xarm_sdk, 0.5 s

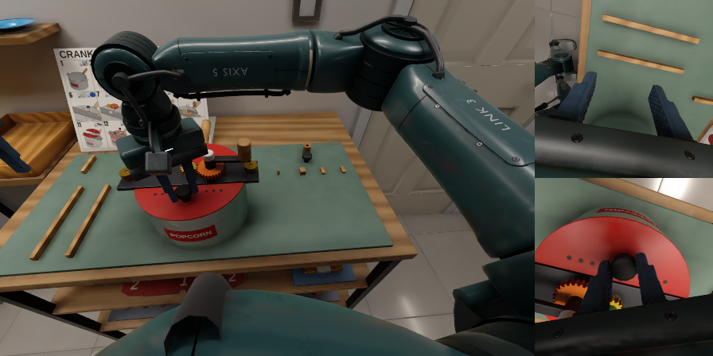R 398 70 1002, -1 0 -100, -36 93 0, 27. L 456 352 1034, 0 -1 -100, 99 -15 0, 60. Base. Head -13 46. Camera 108 -18 1303, 68 -16 -72, -23 -97 0
right.set_servo_cartesian([397.8, 70.3, 1002.0, 179.8, -0.4, -158.7])
right.set_gripper_position(211)
left.set_servo_cartesian([455.8, 351.5, 1034.3, 179.8, 0.3, 81.3])
left.set_gripper_position(466)
base.move(0.0, 0.0, 0.0)
head.move(-13.2, 45.8)

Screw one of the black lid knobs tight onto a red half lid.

right.set_servo_cartesian([398.0, 70.2, 1001.4, 180.3, -0.4, -222.0])
right.set_gripper_position(0)
left.set_servo_cartesian([455.9, 351.6, 1034.3, 179.8, 0.3, 81.3])
base.move(0.0, -0.1, 0.0)
